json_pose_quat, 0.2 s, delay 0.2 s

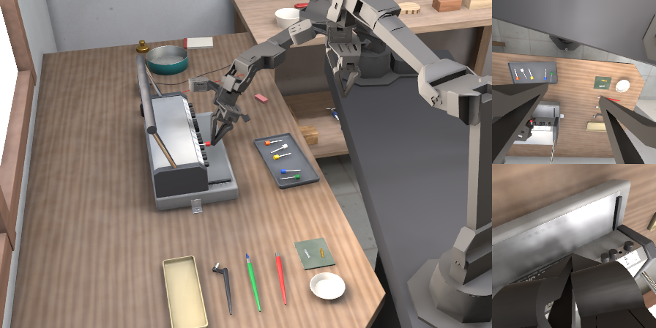R 549 -9 901, 42 31 -85, -16 95 27, 0. L 268 119 1121, 2 3 -100, 0 100 3, 66. Camera 500 1235 1753, -2 -80 -60, -100 4 -2
{"right": {"position": [0.549, -0.009, 0.901], "rotation": [0.229, -0.049, 0.961, 0.150], "gripper": 0.000}, "left": {"position": [0.268, 0.119, 1.121], "rotation": [0.010, 0.000, 1.000, 0.017], "gripper": 0.066}}

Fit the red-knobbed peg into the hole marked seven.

{"right": {"position": [0.551, -0.006, 0.900], "rotation": [0.226, -0.052, 0.961, 0.150]}, "left": {"position": [0.267, 0.119, 1.121], "rotation": [0.010, 0.000, 1.000, 0.018]}}
